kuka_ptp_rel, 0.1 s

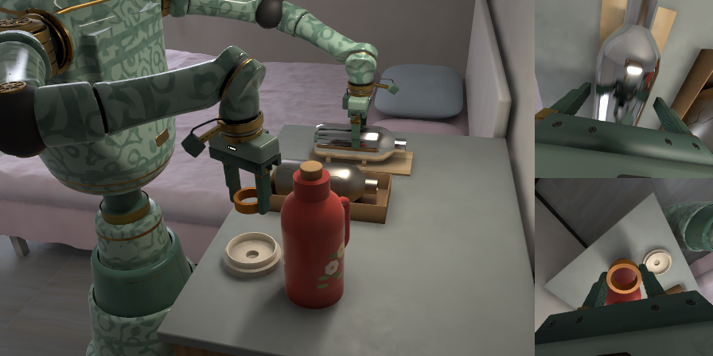R joints 92 57 -89 102 123 -108 13, 470 -303 266, 1 1 -100, -92 40 -1, 52. L joints 77 37 -97 57 -115 81 -3, 559 337 84, -1 0 -100, -2 -100 0, 110. Torso joints 402. Base. Camera 736 -975 729, -28 81 -51, 95 29 -7

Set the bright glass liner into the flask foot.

R: GRIP(49.6)
L: PTP_REL {A1 -1.06, A2 -0.85, A3 0.22, A4 -1.74, A5 0.32, A6 -1.01, A7 -0.47}
